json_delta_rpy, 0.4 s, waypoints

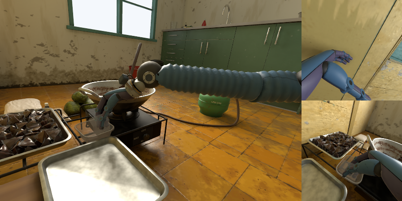R 848 -584 241, 28 37 -89, 83 -56 2, 0, tips 23 36 144, 23 52 143, 6 51 142, -11 50 137. L 843 -121 566, 84 -41 -35, -48 -87 -11, 116, tips 15 27 139, 23 -111 142, 6 -111 142, -11 -111 137. Camera 666 -145 487, 5 -95 -31, -99 -8 8

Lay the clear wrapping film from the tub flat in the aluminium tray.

{"right": {"position": {"x": -12.4, "y": 18.7, "z": 44.6}, "rotation": {"roll": -12.9, "pitch": -4.8, "yaw": -0.5}, "thumb": {"thumb_x": 0.1, "thumb_y": 2.1, "thumb_z": -0.1}, "index": {"index_x": -0.2, "index_y": -1.2, "index_z": -0.4}, "middle": {"middle_x": 0.0, "middle_y": -0.1, "middle_z": -0.1}, "ring": {"ring_x": 0.0, "ring_y": 0.6, "ring_z": 0.3}}, "left": {"position": {"x": 0.0, "y": 0.1, "z": -0.1}}}
